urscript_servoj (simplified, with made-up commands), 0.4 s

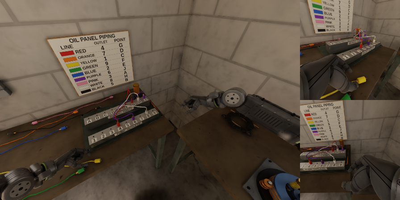R joints 56 65 -57 110 96 -49 38, 500 -171 177, -22 65 -73, 97 22 -10, 17, tips 13 19 105, 13 60 105, 5 36 62, -8 34 56, -18 33 50. L joints 45 101 -98 129 78 10 40, 322 287 41, 8 -69 -72, -99 -11 0, 16, tips 13 -19 104, 13 -59 105, 5 -37 63, -8 -34 56, -18 -33 50. Torso joints 745. Base. Head 0 42. Camera 136 0 572, 74 0 -67, 0 -100 0
right: servoj([0.9818, 1.1404, -0.9967, 1.9156, 1.6755, -0.8548, 0.6667])
right: rq_move(202)
right: set_thumb([0.013, 0.019, 0.105])
right: set_index([0.013, 0.060, 0.105])
right: set_middle([0.005, 0.036, 0.062])
right: set_ring([-0.008, 0.034, 0.056])
right: set_little([-0.018, 0.033, 0.050])
left: servoj([0.7838, 1.7692, -1.7126, 2.2516, 1.3647, 0.1751, 0.6993])
left: rq_move(203)
left: set_thumb([0.013, -0.019, 0.104])
left: set_index([0.013, -0.059, 0.105])
left: set_middle([0.005, -0.037, 0.063])
left: set_ring([-0.008, -0.034, 0.056])
left: set_little([-0.018, -0.033, 0.050])
set_torso([0.745])
set_base([0.000, 0.000, 0.0000])
set_head([0.0009, 0.7331])

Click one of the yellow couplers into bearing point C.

right: servoj([0.9816, 1.1411, -0.9966, 1.9167, 1.6754, -0.8544, 0.6671])
right: rq_move(203)
right: set_little([-0.018, 0.033, 0.049])
left: servoj([0.8080, 1.6408, -1.8052, 2.2262, 1.7845, 0.2399, 0.2396])
left: rq_move(237)
left: set_thumb([0.013, -0.025, 0.104])
left: set_index([0.013, -0.053, 0.105])
left: set_middle([0.005, -0.037, 0.062])
left: set_ring([-0.008, -0.034, 0.055])
left: set_little([-0.018, -0.033, 0.049])
